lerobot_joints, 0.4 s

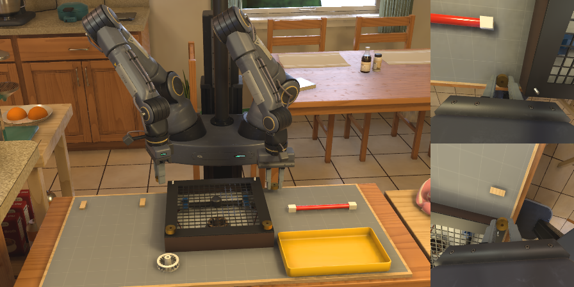R joints 20 28 30 123 -49 47 -68, 369 -194 838, 0 0 -100, -91 -41 0, 25. L joints -58 59 -65 128 58 37 139, 346 162 793, -1 0 -100, 6 -100 0, 25. Torso joints 465. Base. Camera 1688 1 1592, -90 -2 -44, -1 100 -2
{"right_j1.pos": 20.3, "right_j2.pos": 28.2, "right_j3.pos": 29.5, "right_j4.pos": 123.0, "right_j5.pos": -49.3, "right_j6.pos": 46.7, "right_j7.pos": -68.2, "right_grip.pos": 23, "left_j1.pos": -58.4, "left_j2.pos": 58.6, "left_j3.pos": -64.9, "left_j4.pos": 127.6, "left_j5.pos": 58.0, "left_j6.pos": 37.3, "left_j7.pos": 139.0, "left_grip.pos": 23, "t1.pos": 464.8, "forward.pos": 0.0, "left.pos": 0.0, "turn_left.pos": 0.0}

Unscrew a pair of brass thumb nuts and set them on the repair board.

{"right_j1.pos": 16.1, "right_j2.pos": 34.7, "right_j3.pos": 19.2, "right_j4.pos": 123.8, "right_j5.pos": -57.1, "right_j6.pos": 37.6, "right_j7.pos": -43.7, "right_grip.pos": 0, "left_j1.pos": -55.5, "left_j2.pos": 59.3, "left_j3.pos": -61.3, "left_j4.pos": 127.9, "left_j5.pos": 61.4, "left_j6.pos": 33.9, "left_j7.pos": 136.1, "left_grip.pos": 0, "t1.pos": 464.8, "forward.pos": 0.0, "left.pos": 0.0, "turn_left.pos": 0.0}
